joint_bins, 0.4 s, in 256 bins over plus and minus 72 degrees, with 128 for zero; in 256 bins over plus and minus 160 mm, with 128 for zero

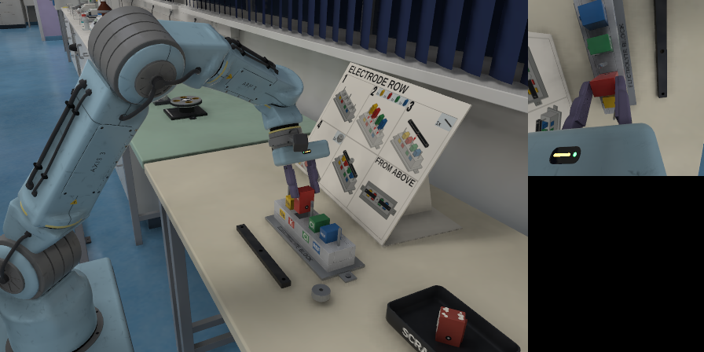R joints 43 32 63 104 -83 96 -81, 523 -76 101, 0 -45 -89, -100 -1 0, 34. Torso joints 384. Base. Camera 153 -728 484, 38 82 -43, 91 -42 -1

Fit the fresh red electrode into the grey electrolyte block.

126 131 126 129 127 127 132 0 128 128 128 128
